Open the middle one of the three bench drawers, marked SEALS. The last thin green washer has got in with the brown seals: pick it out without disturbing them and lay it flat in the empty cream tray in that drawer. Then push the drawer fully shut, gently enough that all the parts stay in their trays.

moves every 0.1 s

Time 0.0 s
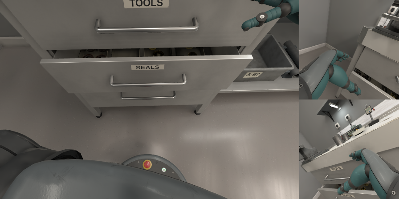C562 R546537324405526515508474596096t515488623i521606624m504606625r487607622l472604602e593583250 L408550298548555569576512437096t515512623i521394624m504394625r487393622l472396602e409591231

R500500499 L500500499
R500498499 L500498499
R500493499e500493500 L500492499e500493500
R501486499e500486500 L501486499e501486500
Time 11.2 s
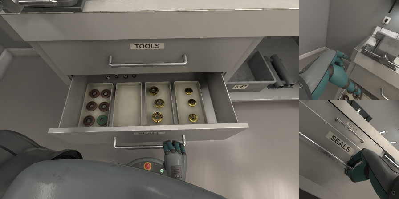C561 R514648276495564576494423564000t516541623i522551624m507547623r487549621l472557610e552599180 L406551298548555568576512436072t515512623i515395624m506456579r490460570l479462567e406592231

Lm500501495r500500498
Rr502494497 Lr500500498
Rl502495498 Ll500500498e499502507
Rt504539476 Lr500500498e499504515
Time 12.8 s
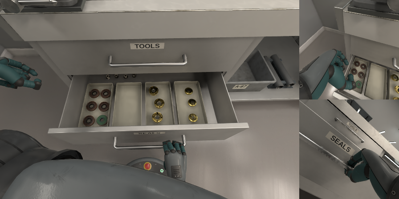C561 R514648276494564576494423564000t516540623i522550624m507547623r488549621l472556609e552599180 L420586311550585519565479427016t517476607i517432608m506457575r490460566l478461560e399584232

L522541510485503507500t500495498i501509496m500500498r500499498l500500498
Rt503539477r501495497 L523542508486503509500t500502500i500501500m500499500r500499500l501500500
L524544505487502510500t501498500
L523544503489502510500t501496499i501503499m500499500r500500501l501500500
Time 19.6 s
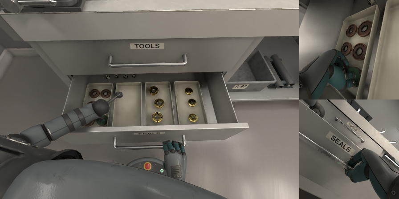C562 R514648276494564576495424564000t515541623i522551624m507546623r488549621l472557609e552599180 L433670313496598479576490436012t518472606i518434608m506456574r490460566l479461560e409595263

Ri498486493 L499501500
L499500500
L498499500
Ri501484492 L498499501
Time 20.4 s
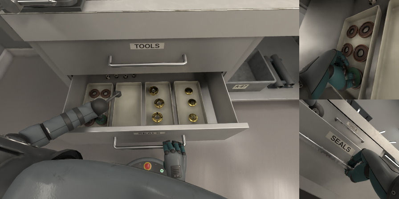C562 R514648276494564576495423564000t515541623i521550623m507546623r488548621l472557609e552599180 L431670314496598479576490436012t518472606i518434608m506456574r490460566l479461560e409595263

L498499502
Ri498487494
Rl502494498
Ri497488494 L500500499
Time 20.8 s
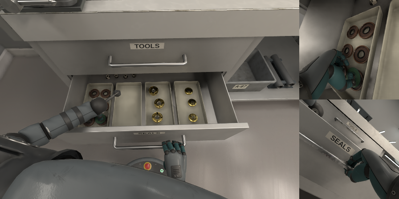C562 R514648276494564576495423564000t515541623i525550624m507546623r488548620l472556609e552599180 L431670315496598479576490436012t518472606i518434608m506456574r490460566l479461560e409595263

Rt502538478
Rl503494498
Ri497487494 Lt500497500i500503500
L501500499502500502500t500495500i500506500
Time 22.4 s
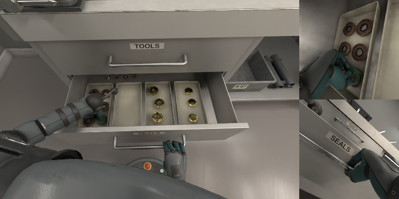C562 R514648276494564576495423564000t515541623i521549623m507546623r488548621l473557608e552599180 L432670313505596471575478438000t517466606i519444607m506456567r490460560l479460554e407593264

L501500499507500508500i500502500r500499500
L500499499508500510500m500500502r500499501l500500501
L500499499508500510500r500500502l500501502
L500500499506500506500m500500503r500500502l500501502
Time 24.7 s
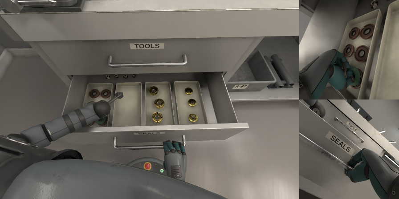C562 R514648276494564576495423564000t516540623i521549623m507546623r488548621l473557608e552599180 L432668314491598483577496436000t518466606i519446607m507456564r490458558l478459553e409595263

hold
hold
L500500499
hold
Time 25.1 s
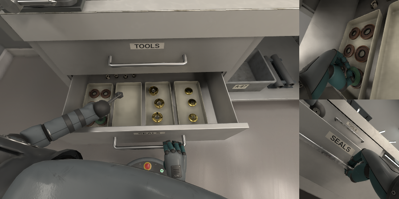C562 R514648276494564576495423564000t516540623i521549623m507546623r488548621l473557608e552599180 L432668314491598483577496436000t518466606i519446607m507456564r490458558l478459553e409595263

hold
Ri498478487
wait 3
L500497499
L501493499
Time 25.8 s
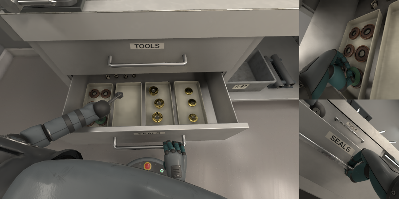C562 R514648276494564576495423564000t516540623i521549623m507546623r488548621l473557608e552599180 L432667313491598483577496436000t518466606i519446607m507456564r490458558l478459553e409595263

L502490498
L503489496
L504487495
L505486495
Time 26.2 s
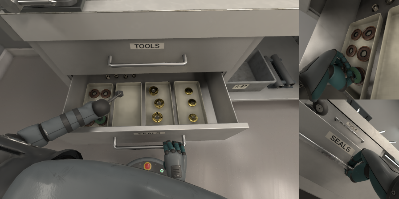C562 R514648276494564576495423564000t516540623i521549623m507546623r488548621l473557608e552599180 L433663312491598483577496436000t518466606i519446607m507456564r490458558l478459553e408594262

Rt506537479i498477486r500497499 L505485495
L505484496
L504485497
Rr501496498 L503488497
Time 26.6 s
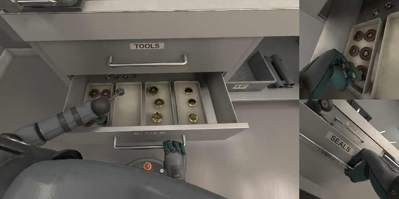C562 R514648276494564576495423564000t516540623i521549623m507546623r488548621l473557608e552599180 L435656311491598483577496436000t518466606i519446607m507456564r490458558l478459553e407593263

hold
L500498499
hold
hold
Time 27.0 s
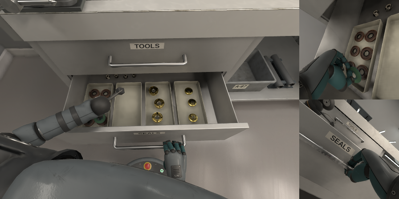C562 R514648276494564576495423564000t516540623i521549623m507546623r488547621l473557608e552599180 L436654310491598483577496436000t518466606i519446607m507456564r490458558l478459553e406593263

L508499504500501500500
Ri498477485 L517499510500503499500
L524500515501504498500e516509514
L527500518501505498500
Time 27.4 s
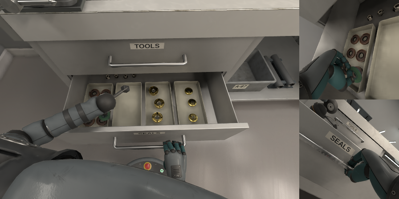C562 R514648276494564576495423564000t516540623i521549623m507546623r488547621l473557608e552599180 L442654314492598484574495433000t518466606i519446607m507456564r490458558l478459553e411595266

L530499519501505498500
L530499519501505498500
L530500519501505498500
L529502518501504498500
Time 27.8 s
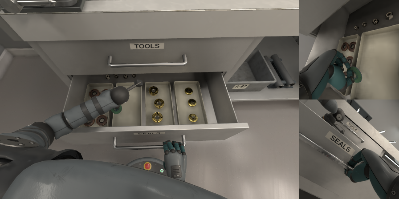C562 R514648276494564576495423564000t516540623i521548623m507546623r488547621l473557608e551599180 L455655323493599485569494428000t518466606i519446607m507456564r490458558l478459553e421600273

L526507516501504498500
L522513514501504498500
L515519509501503498500
L508523505
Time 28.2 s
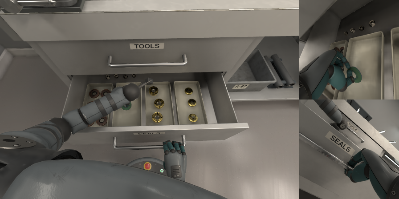C562 R514648276494564576495423564000t516540623i521548623m507546623r488547621l473557608e551599180 L465660329495599486565492424000t518466606i519446607m507456564r490458558l478459553e430603276

L503522502
L501518502
L500514501
L499510501
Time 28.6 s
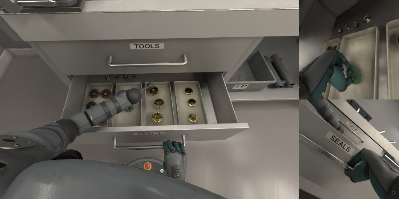C562 R514648276494564576495423564000t516540623i521548623m507546623r488547621l473557608e551599180 L466669331495599486564492424000t518466606i519446607m507456564r490458558l478459553e433604276

L498507500
L499505500
hold
Rl501498500
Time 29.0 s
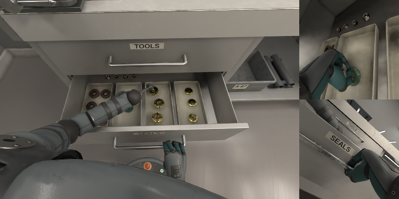C562 R514648276494564576495423564000t516540623i521548623m507546623r488547621l473557608e551599180 L465671331495599486564492424000t518466606i519446607m507456564r490458558l478459553e434605276

hold
hold
Li500502499m500500501
Lt500500499i499497500m500501504r500502502l501501502
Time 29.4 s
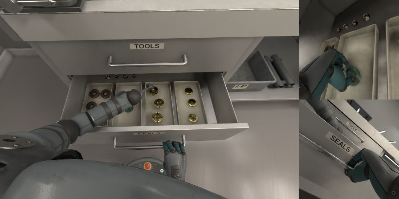C562 R514648276494564576495423564000t516540623i521548623m507546623r488547621l473557609e551599180 L466671331495599486564492424000t518466606i519446607m507456564r490458558l478459553e434605276

Lt500504500i499492501m500501506r500502507l500501503
Lt500505500i499491500m500500504r500500505l501502504
Lt500504500i499493500m500500502r500500504l501502503
Lm500500505r500500502l501501503
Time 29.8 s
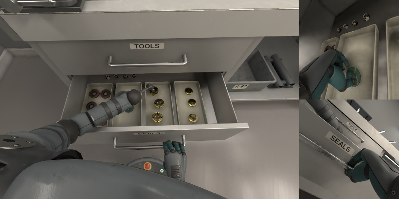C562 R514648276494564576495423564000t516540623i521548623m507546623r488547621l473557609e551599180 L465671331495599486564492424009t518470606i518436608m507456570r490459564l479461557e434605276

L499500500i500499500r500500502l500500502
Lr500500502
Ll500499501
L500498500
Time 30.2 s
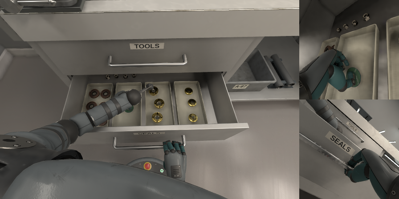C562 R514648276494564576495423564000t516540623i521548623m507546623r488547621l473557609e551599180 L465671331495599486564492424010t518471606i518435608m507457574r490460566l479461559e434604276

L499497500
L499495500
L499490499e495497504
L500484497
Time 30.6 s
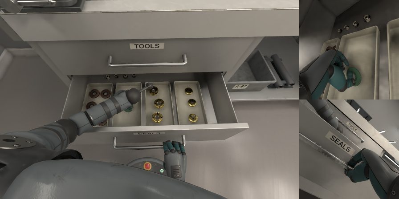C562 R514648276494564576495423564000t516540623i521548623m507546623r488547621l473557609e551599180 L465669331495599487564493424010t518471606i518435608m507457574r490460566l479461559e432604276

L500479494
L500476491
L500480492
L499490496
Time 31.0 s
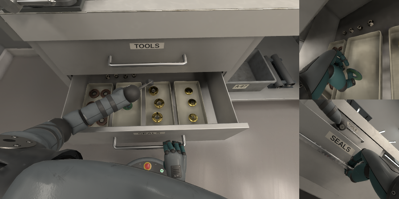C562 R514648276494564576495423564000t516540623i521548623m507546623r488547621l473557609e551599180 L465660329496599487564493424010t518471606i518435608m507457574r490460566l479461559e429602276

hold
hold
hold
hold
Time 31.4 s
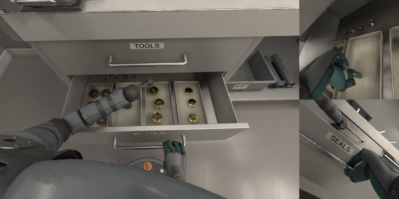C562 R514648276494564576495423564000t516540623i521548623m507546623r488547621l473557609e551599180 L465659328495599486564492424010t518471606i518435608m507457574r490460566l479461559e429602276

hold
hold
hold
hold
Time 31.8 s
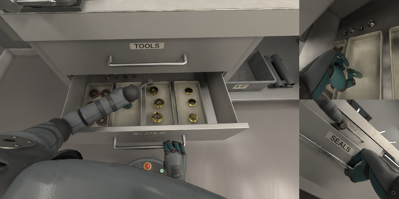C562 R514648276494564576495423564000t516540623i521548623m507546623r488547621l473557609e551599180 L465659328495599486564492424010t518471606i518435608m507457574r490460566l479461559e429602276

Rt507537479l501497499
hold
hold
L500501503
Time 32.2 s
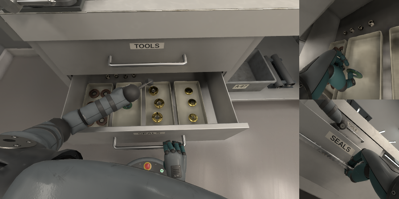C562 R514648276494564576495423564000t516540623i521548623m507545623r488547621l473556609e551599180 L465659328495599486564492424010t518471606i518435608m507457574r490460566l479461559e429602276

L499504508
L499506511501500501500
L498507511502500502500
L498508508503500502500
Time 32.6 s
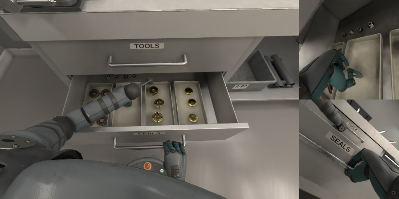C562 R514648276494564576495423564000t516540623i521548623m507545623r488547621l473556609e551599180 L465662333494599487565494424010t518471606i518435608m507457574r490460566l479461559e431602278

L499508504
L500508504502500501500
L500507506502500502500
L499507507502500502500
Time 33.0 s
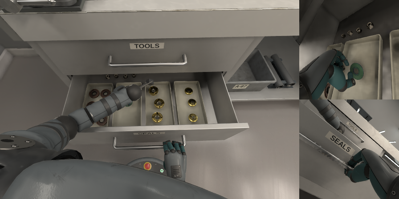C562 R514648276494564576495423564000t516540623i521548623m507545623r488547621l473556609e551599180 L464665336492599490565498424010t518471606i518435608m507457574r490460566l479461559e434603278

L499508506502500501500
L499508504502500501500
L500508503502501501500
L500507501502500501500
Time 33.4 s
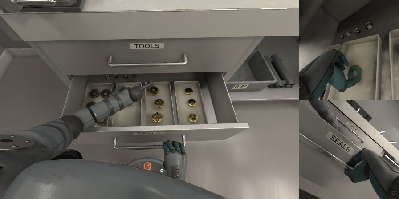C562 R514648276494564576495423564000t516540623i521548623m507545623r488547621l473556609e551599180 L464669338490599493564501423010t518471606i518435608m507457574r490460566l479461559e436604279

L500505500502500501500
L500504499501500501500
L500503498501500501500
L500501497
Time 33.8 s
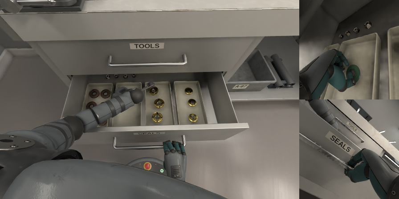C562 R514648276494564576495423564000t516540623i521548623m507545623r488547621l473556609e551599180 L464671338488599495564504424010t518471606i518435608m507457574r490460566l479461559e437604278

L500500496
hold
hold
hold
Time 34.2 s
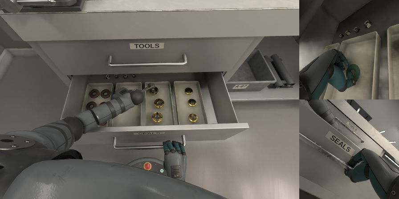C562 R514648276494564576495423564000t516540623i521548623m507545623r488547621l473556609e551599180 L464671337488599495564504424010t518471606i518435608m507457574r490460566l479461559e437604278

Rr501496498 L500493499
L500485498
L499475491502502500500e485495499
Rr500497499 L499465484504504501500
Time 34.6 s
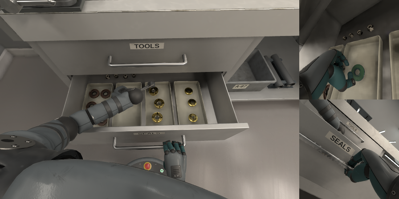C562 R514648276494564576495423564000t516540623i521548623m507545623r488547621l473556609e551599180 L464663335488599498563506422010t518471606i518435608m507457574r490460566l479461559e433603277

L499458476507506502500
Rr501496498 L500455473509507502500
Rt507537480r501495498 L499457476511509502500
L498461481513511503500e477490494
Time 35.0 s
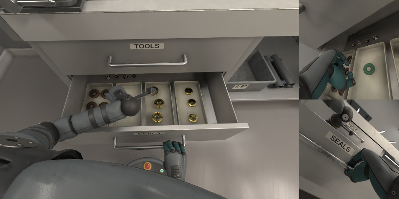C562 R514648276494564577495423564000t516540623i521548623m507545623r488547621l473556609e551599180 L464644325486598514552520417010t518471606i518435608m507457574r490460566l479461559e422601273

Rr501496498 L498466487514512504500e479488497
Rt507537479r501496498 L498470491515512504500e481489497
L498472493515512503500e482488496
Rr500497498 L498473493515512503500e482487496
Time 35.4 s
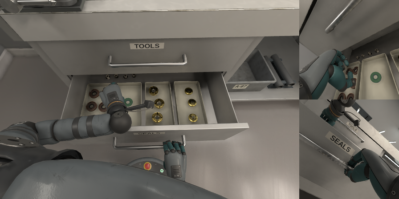C562 R514648276494564576495423564000t516540623i521548623m507545623r488546621l473556609e551599180 L463631323485591538535541416010t518471606i518435608m507457574r490460566l479461559e413596271

L498476493515512504500
Rr501496498 L498478493514512504500
L497480494514512503500
L497482494515512503500
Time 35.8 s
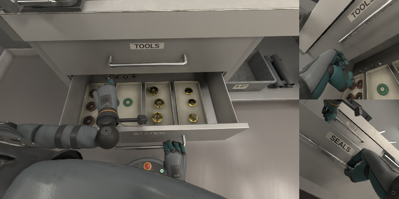C562 R514648276494564577495423564000t516540623i521548623m507545623r489546621l473556609e551599180 L462621321490580560517561422010t518471606i518435608m507457574r490460566l479461559e406589269

Rr500497498 L497484495515512503500
L497485495514511503500
L497487496512509503500
Rr501496498 L498490496509507502500
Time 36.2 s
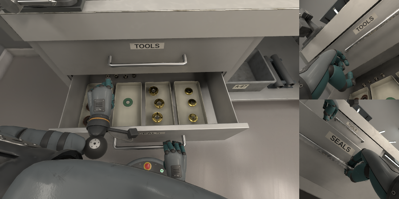C562 R514648276494564576495423564000t516540623i521548623m507545623r488546620l473556609e552599180 L461614320497566575503575434010t518471606i518435608m507457574r490460566l479461559e399582267

L499494498505504501500
hold
Rr501497499
hold
R498497500
R498497505
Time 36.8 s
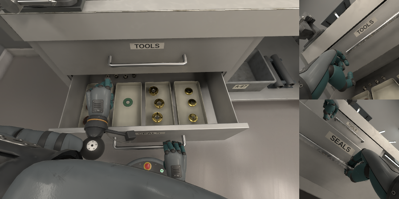C562 R514648277494564576495423564000t516540623i521548623m507545623r489546621l473556609e551599180 L461613320498564577501577436010t518471606i518435608m507457574r490460566l479461559e398581267

R498497510
R498497517r500498499
R498497522
R498497529
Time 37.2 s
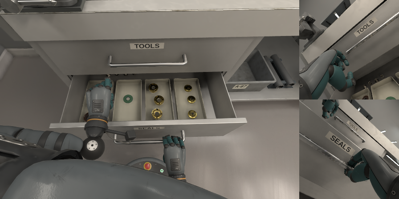C561 R514648283494564577495423564000t516540623i521548622m507545622r489546621l473556608e550602184 L461613320498564577501577436010t518471606i518435608m507457574r490460566l479461559e398581267

R498497535
R498497538501501500500
R498497539502501500500
R499497538
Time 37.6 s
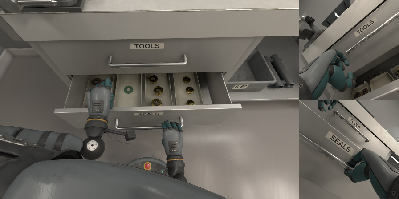C561 R513648299495563577495422563000t516540623i521548622m507545622r489546621l473556608e545608193 L461613320498564577501577436010t518471606i518435608m507457574r490460566l479461559e398581267

R499497538501500501500
R499497538502500501500
R499497538e495509533
R499497538e495507534 L500500499
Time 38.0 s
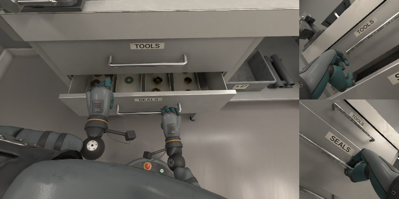C562 R513648315494562579495421561000t516540623i521548622m507545622r489546621l473556608e543613207 L461613320498564577501577436010t518471606i518435608m507457574r490460566l479461559e398581267

R499497537501501500500
R499497535
R499497531501500500500
R500497525
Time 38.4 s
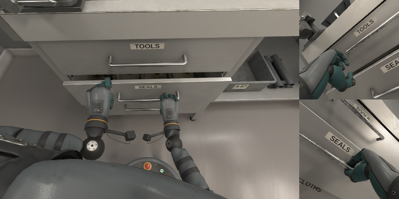C562 R513648331494561579495420560000t516540623i521548622m507545622r489546621l473556608e542614221 L461614319498564577501577436010t518471606i518435608m507457574r490460566l479461559e398581266

R500497518
R500497513
R500497509
R500497504
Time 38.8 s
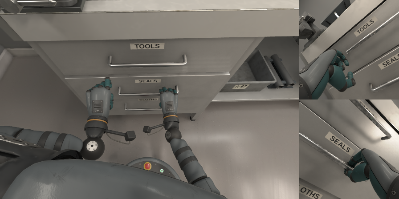C562 R512648337494561579495420560000t516540623i521548622m507545622r489546621l473556608e541614228 L461614319498564577501577436010t518471606i518435608m507457574r490460566l479461559e398581266

hold
Rt507538478
hold
R500497499l501499500
R500497500
R500497501
R500497502
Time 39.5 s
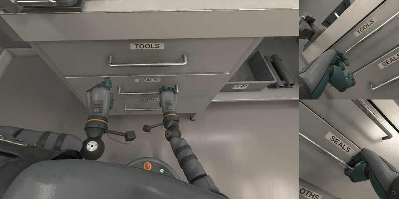C562 R512648338494560579495420560000t516540623i521548622m507545622r489546621l473556609e541614228 L461613319498564577501577436010t518471606i518435608m507457574r490460566l479461559e398581266

R500497503
R500497502
R500497502l500498499
R500497502
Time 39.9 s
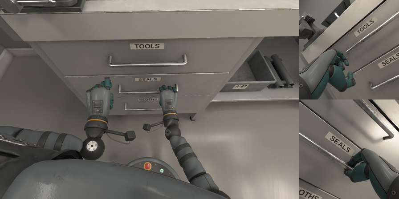C562 R512648339494560579495420560000t516540623i521548622m507545622r489546621l473556609e540614230 L461614319498564577501577436010t518471606i518435608m507457574r490460566l479461559e398580266

R500497502
R500497502t508538478
R500497502
R500497503r500498499
